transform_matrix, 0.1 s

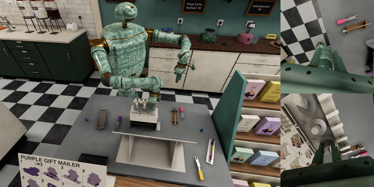R 554 -123 182, 0 1 -100, -55 84 1, 21. L 491 199 238, 0 -1 -100, 25 -97 0, 34. Base. Camera 1007 -582 858, -60 46 -66, 61 80 1
right matrix: -0.837 -0.547 -0.003 0.554 -0.547 0.837 0.007 -0.123 -0.001 0.007 -1.000 0.182; gripper: 0.021
left matrix: 0.967 0.253 -0.004 0.491 0.253 -0.967 -0.006 0.199 -0.005 0.004 -1.000 0.238; gripper: 0.034
base: 0.000 0.000 0.000

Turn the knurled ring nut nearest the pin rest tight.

right matrix: -0.838 -0.546 -0.009 0.553 -0.546 0.838 0.010 -0.123 0.002 0.013 -1.000 0.181
left matrix: 0.967 0.253 -0.004 0.491 0.253 -0.967 -0.005 0.199 -0.005 0.004 -1.000 0.237
